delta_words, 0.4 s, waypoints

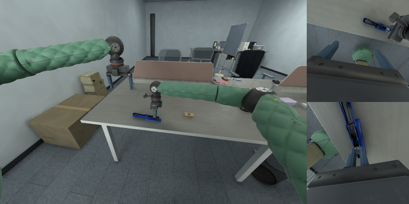R 12 491 595, -4 99 -14, 26 14 96, 12. L -187 251 565, 0 100 0, 99 0 -15, 110. Camera 1285, 0 53 85, 100 0 0

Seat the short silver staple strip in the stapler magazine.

R left 1 down 2 near 2 tipaway 8 tipright 2 close 3 L near 1 tipaway 0
